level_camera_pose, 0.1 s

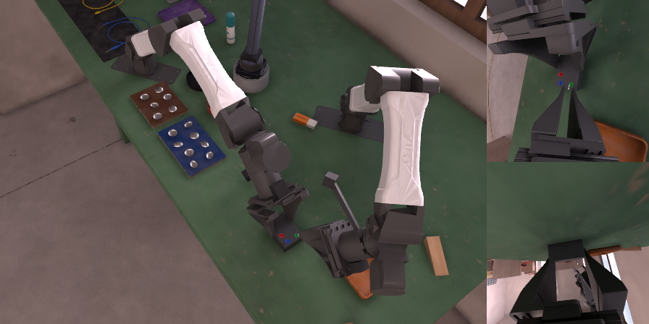R 82 850 430, 43 67 -61, 81 1 58, 50. L 132 816 396, -63 76 16, 72 49 49, 13. Camera 869, 0 82 58, 100 0 0
R520713358543567439581501558050 L533704349437576516572549549013

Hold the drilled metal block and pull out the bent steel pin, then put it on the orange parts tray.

R521713357543567439581501558040
